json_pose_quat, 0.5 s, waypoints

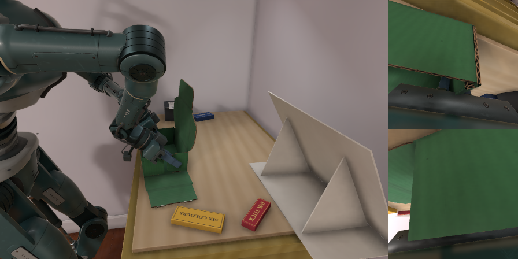R 451 -74 828, 73 -5 -68, 6 100 0, 2. L 436 133 816, 55 0 -84, -1 100 -1, 14. Base. Camera 321 -760 1237, 24 89 -39, 96 -27 0
{"right": {"position": [0.451, -0.074, 0.828], "rotation": [0.398, 0.026, 0.917, -0.013], "gripper": 0.002}, "left": {"position": [0.436, 0.133, 0.816], "rotation": [0.286, -0.004, 0.958, -0.004], "gripper": 0.014}, "base": [0.000, 0.000, 0.000]}

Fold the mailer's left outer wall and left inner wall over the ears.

{"right": {"position": [0.436, -0.079, 0.868], "rotation": [0.378, 0.026, 0.925, -0.011], "gripper": 0.055}, "left": {"position": [0.437, 0.134, 0.814], "rotation": [0.300, -0.002, 0.954, 0.002], "gripper": 0.008}}
